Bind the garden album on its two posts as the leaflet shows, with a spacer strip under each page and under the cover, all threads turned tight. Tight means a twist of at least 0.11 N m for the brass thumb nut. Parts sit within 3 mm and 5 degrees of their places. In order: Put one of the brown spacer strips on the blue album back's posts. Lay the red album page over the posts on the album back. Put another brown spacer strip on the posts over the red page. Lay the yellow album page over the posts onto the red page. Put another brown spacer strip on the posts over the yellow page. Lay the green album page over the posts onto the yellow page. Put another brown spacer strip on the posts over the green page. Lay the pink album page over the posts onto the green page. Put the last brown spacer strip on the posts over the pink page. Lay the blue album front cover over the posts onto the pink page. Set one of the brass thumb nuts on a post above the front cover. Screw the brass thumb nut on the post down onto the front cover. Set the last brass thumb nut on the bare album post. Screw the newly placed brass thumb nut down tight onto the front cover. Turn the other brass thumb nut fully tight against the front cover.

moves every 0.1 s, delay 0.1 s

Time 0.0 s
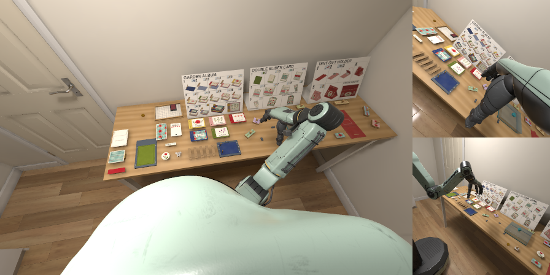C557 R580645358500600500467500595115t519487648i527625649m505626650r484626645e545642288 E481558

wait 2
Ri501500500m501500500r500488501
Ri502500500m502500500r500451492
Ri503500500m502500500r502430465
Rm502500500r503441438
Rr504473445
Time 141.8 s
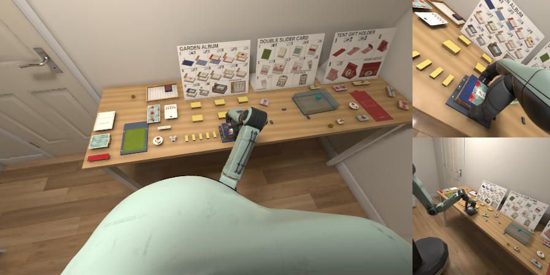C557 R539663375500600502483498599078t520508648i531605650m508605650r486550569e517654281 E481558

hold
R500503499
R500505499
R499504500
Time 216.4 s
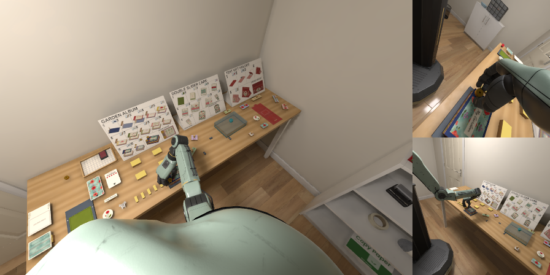C552 R452713346498600499430498429028t520533648i531580650m508580650r487548579e497651290 E533552

hold
Ri500499500m500499500
Rt500503500i500496500m500496500
Rt500504500i500495500m500495500
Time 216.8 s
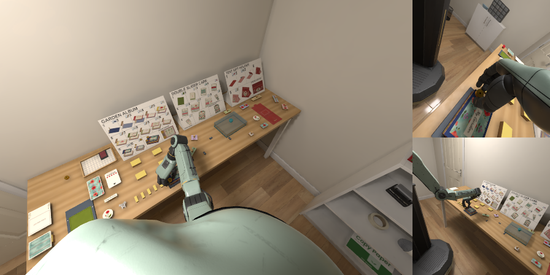C552 R452713346498600498430498428027t520533648i531579650m508579650r487548579e497650291 E533552

Rt500504500i500495500m500495500
Rt500504500i500495500m500496500
Rt500499500i500499500m500499500
Rt500503499i499499499m500498499r500500499
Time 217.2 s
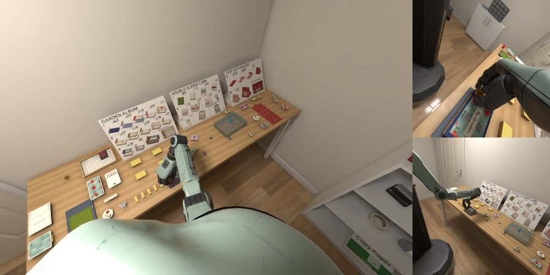C552 R452713346499600498430498428018t520536649i531573650m508574650r487548579e497650291 E533552

Rt501507498i499498499m500497498r500500496
Rt501508498
R500500500500512500500i500497499m500496498r500500496
R500499500500529500500t500505499m500497499r500500497
R501499499501539500500t500506499m500496499r500500497
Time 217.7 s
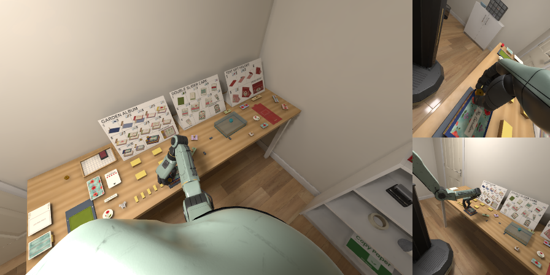C552 R452713346499600498425498434016t520538648i530572650m508574649r487548575e498651289 E533552

R501499499501541500500t500507498r500501497
R500499500500540501500t501508498i499496499m499495498r500501497
R500500500500540501500r500501497
R500500500501539500500r500501497
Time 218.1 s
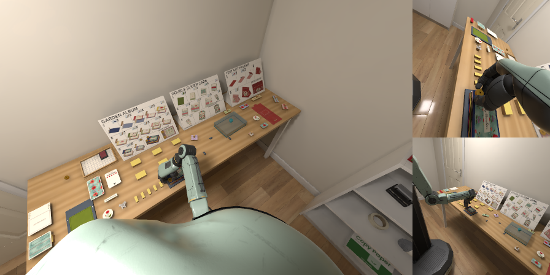C552 R452713346498600499401498489016t519538648i531572649m508574650r487549571e504658273 E533552

R500500500501537500500
R500500500501535500500
R500500500501533500500m500496499r500502499
R500500500501530500500
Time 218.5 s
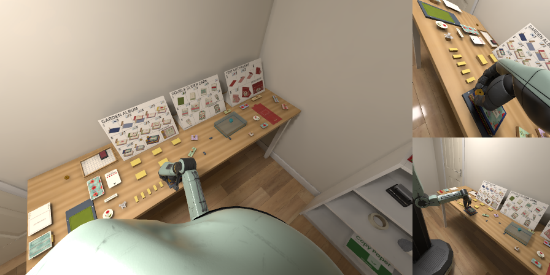C552 R452713346498600500411499545015t519538648i531572649m508573649r487550568e508662256 E533552

R500500500501528500500
R500499500500527500500
R500500500500526500500
R500500500500525500500
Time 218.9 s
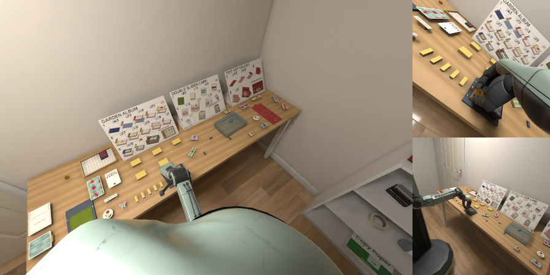C552 R452713346499600501439498580015t520538648i531572649m508573649r487552568e511662247 E533552

R500500500501524500500
R500500500500525500500
R500500500500526500500
R500500500500527499500
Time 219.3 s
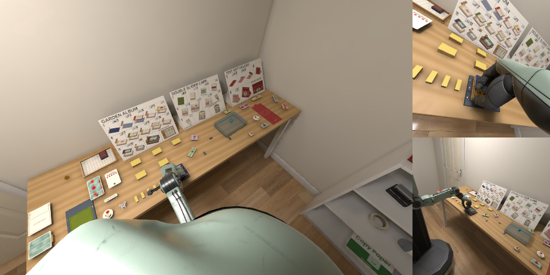C552 R452713346499600502474498597015t520538648i531572649m508573650r487552568e512662246 E533552

R500500500500529499500
R500500501500531500500
R501500500500533500500
R501500500499535500500
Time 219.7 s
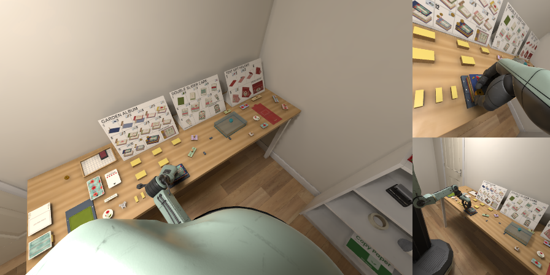C552 R452713346500600502518498598015t520538648i531572649m508572649r487552568e507662250 E533552

R500500501499538500500
R500501501499540499500
R500501500499539499500t500507498m500498499
R501500500500528500500t500503499i500499499m500499499
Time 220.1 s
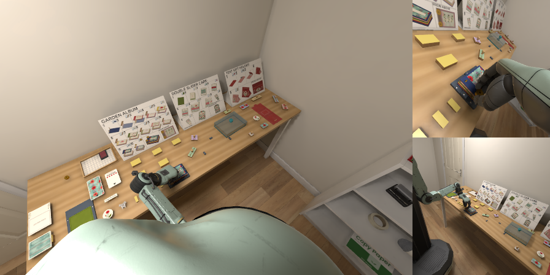C552 R452713346501600502569498572015t520538648i531572649m508572649r487552568e495660261 E533552

Rt501500500i500501500m500501500
R501500500499502500500t501500500
Rt501500500i500501500m500501500
Rt500500499i500501500m500501500
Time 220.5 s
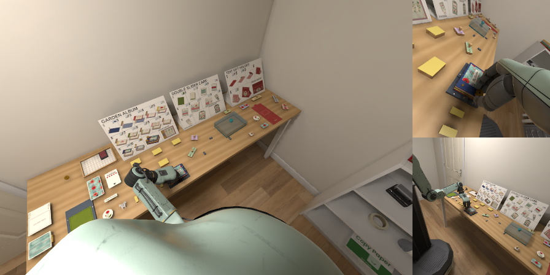C552 R452713346501600501585498553018t520536648i531573649m508573649r487552568e490658266 E533552

Rt500499500i500502500m500503500
Rt500497500i500504500m500504500
Rt500497500
Rt500498500i500503500m500502500r500499501
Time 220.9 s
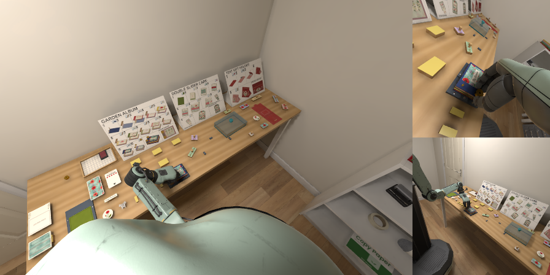C552 R452713346501600501585498553022t520534648i531575649m508576649r487552568e490658266 E533552

R500500500500499500500m500502500r500498505
R500500500500486500500i500502500r500497508
R500499500500469500500r500497508
R501499499500460500500r500499506
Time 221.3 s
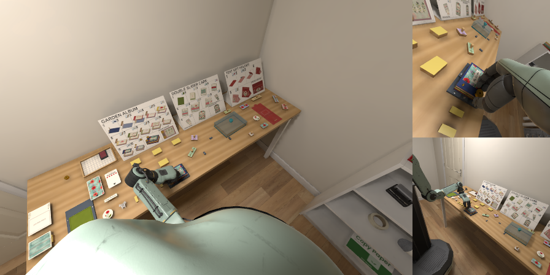C552 R452713346501600501580499560027t520532648i531578649m508579649r487550572e492658264 E533552

R501499499501459500500i500501501m500501501r500500504
R501500499501461501500
R500500500500465501500
R500500500501468500500r500500501
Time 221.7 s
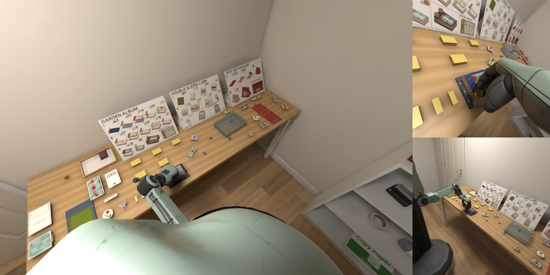C552 R452713346501600501531499595029t520532648i531580650m508580650r487549579e504662253 E533552

R500500500501470501500
R500500500501472501500
R501500500500473501500
R501500500500474501500
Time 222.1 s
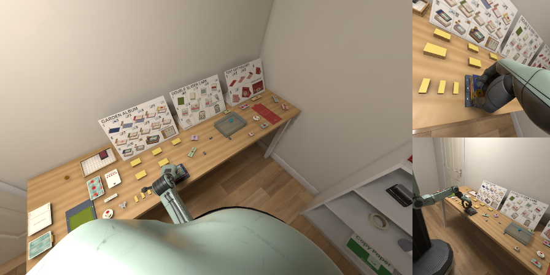C552 R452713346500600502485498599029t520532648i531580650m508580650r487549580e511662247 E533552

R500500500500474500500
R500500500500474500500
R500500500500474501500
R501500500500474500500
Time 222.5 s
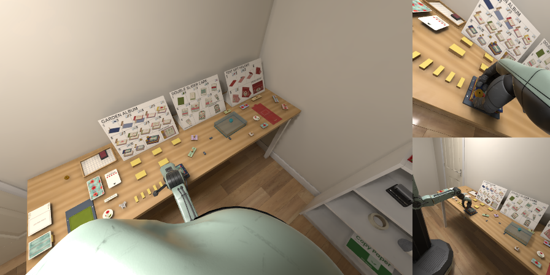C552 R452713346499600501447499585029t520532648i531580650m508580650r487549580e511662246 E533552

R501500500500474500500
R500500501500472500500
R500500501500469500500
R500500500500468500500
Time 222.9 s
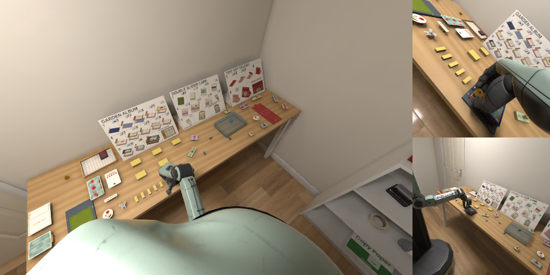C552 R452713346499600501417498556029t520532648i531580650m508580650r487549580e509662252 E533552

R501500500499464500500
R501500500499461500500
R500500501499459499500
R500500501499456499500
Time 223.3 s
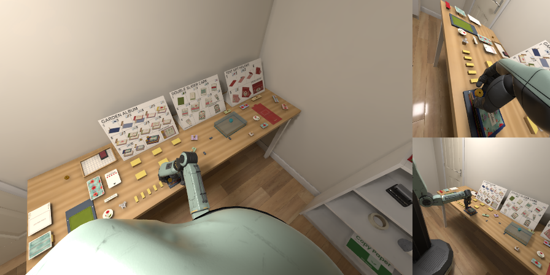C552 R452713346498600501400498504029t520532648i531580650m508580650r487549580e506660267 E533552

R500500500499454499500
R500500500499454499500
R500500500499465499500
R500499500499484499500
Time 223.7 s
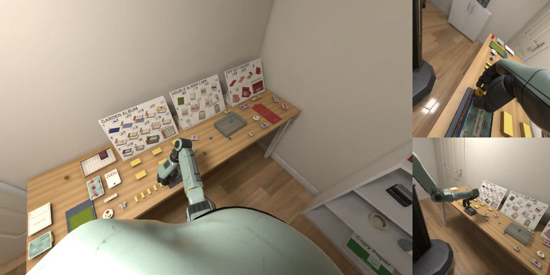C552 R452713346498600499421498439029t520532648i531580650m508580650r487549580e499653287 E533552

hold
R500500499500500500500
R500500500
hold
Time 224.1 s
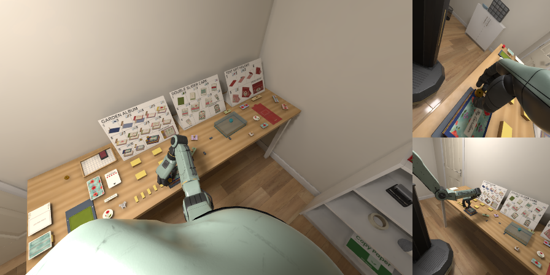C552 R452713346498600499430498428029t520532648i531580650m508580650r487549580e497650291 E533552

Rt500502501i500495500m500496500
Rt500504501i500494500m500494500
Rt500504500i500494499
Rt500506500i500495500m501495500
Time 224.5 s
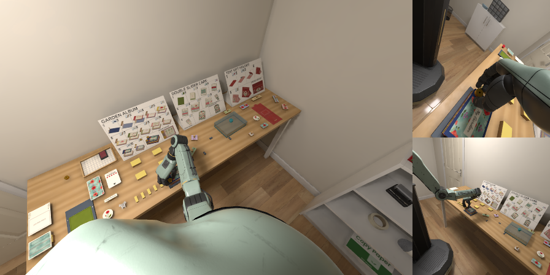C552 R452713346498600498430498429024t520534649i531576650m508576650r487549580e497650291 E533552

R500501500t500503499i500498499m500498499
Rt500506498i499497499m500497498r500500498
Rt500510497i499496498m500496497r500500496
hold
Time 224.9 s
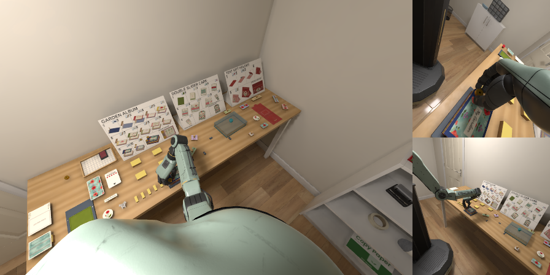C552 R452713346498600499430498429017t520537648i531573650m508574650r487549579e497650291 E533552

R500500500500509500500t500506498i500497499m500497499r500500496
R500499500500526500500r500500497
R501498499500537500500t501506499r500500497
R501499499500540500500t502507499m500496499r500501497
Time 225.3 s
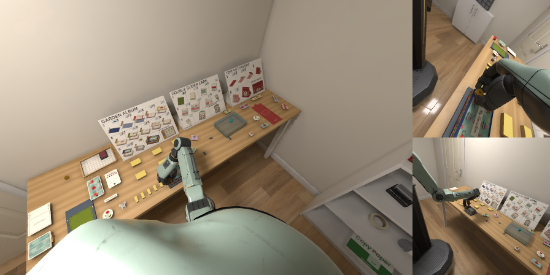C552 R452713346499600499414498449016t519538648i531573649m508574650r487549574e500653286 E533552

R500499499501541500500t502508498i499496499r500501497
R500500499501540500500r500501497
R500500499501539501500t502508498r500501497
R500499500501538501500m499495498
